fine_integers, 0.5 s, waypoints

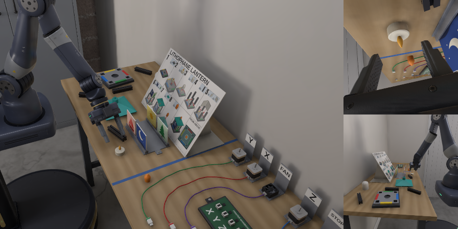R 346 -328 67, 14 -65 -75, 98 21 0, 60. Base. Camera 71 -1211 850, 41 69 -59, 88 -48 5
34628,-32794,6717,15731,19528,-6003,6028,0,0,0

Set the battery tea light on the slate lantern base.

34969,-34510,4189,15635,19478,-5977,6028,-7,10,-3
